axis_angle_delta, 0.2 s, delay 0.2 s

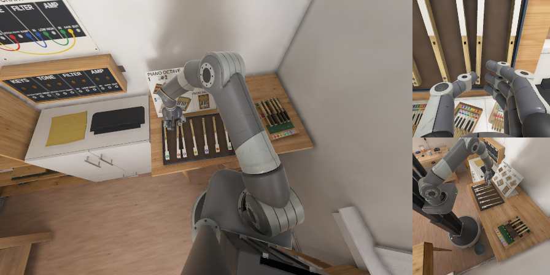R 447 493 70, -2 5 -100, -35 94 5, 16, tips 0 -20 176, 30 18 178, 0 19 178, -30 19 178. Base. Camera 0 173 917, 42 11 -90, 25 -97 0

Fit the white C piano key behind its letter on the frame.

position: -0.1 0.1 -0.5; rotation: 0.84 -0.53 0.12 0.2; gripper: 1.5; thumb: 0.0 0.0 0.0; index: 0.0 0.0 0.0; middle: 0.0 0.0 0.0; ring: 0.0 0.0 0.0
base: 0.0 0.0 0.0
